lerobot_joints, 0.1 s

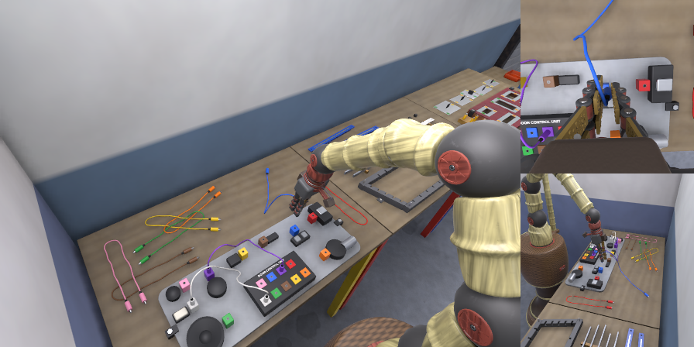R joints 2 2 30 105 5 32 -19, 565 -2 959, 20 4 -98, 23 -97 1, 12. Torso joints 176. Base. Camera 31 411 1755, 64 -31 -70, -38 -92 6
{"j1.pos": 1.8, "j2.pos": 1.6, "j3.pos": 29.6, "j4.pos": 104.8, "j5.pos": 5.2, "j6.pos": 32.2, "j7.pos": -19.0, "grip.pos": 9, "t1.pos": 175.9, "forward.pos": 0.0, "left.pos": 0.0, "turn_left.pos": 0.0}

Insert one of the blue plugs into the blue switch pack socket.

{"j1.pos": 1.1, "j2.pos": 1.2, "j3.pos": 30.0, "j4.pos": 105.9, "j5.pos": 4.7, "j6.pos": 32.8, "j7.pos": -18.0, "grip.pos": 5, "t1.pos": 175.8, "forward.pos": 0.2, "left.pos": 0.1, "turn_left.pos": 0.0}
